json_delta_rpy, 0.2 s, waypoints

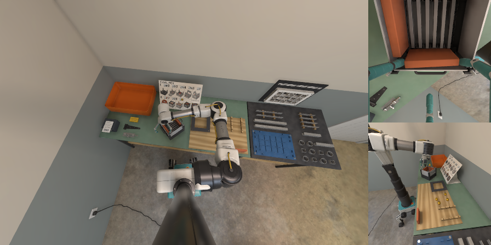R 420 167 930, -14 20 -97, -99 -7 13, 110, tips 0 -64 200, 60 40 199, -42 24 200. Base. Camera 36 -8 1974, 39 -2 -92, -7 -100 0

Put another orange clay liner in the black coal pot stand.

{"arm": {"position": {"x": 0.1, "y": 0.1, "z": 8.2}, "rotation": {"roll": 0.0, "pitch": 0.1, "yaw": 0.1}, "grip": 0.65, "thumb": {"thumb_x": 0.0, "thumb_y": -3.0, "thumb_z": 0.0}, "index": {"index_x": 0.3, "index_y": -0.6, "index_z": -0.4}, "middle": {"middle_x": -2.0, "middle_y": 1.0, "middle_z": 0.0}}, "base": {"forward": 0.2, "left": 0.0, "turn_left": 0.0}}
